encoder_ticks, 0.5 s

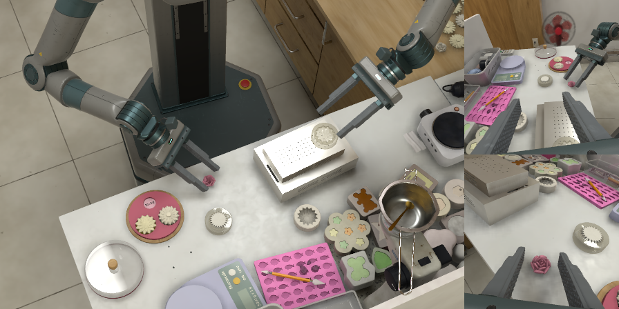R joints -2 32 -22 127 -141 56 -11, 500 -122 777, 55 58 -60, 72 -69 0, 56. L joints 67 68 -78 117 -59 35 -52, 554 179 992, 22 -85 -49, -97 -25 0, 70. Torso joints 710. Base. Camera 1384 -390 2545, -46 17 -87, 32 95 2
2020,2415,1796,3490,445,2681,1927,56,2805,2822,1161,3375,1381,2450,1459,70,710,0,0,2048

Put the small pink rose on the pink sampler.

2018,2412,1793,3477,444,2671,1919,56,2804,2822,1162,3375,1382,2450,1459,70,710,0,0,2048
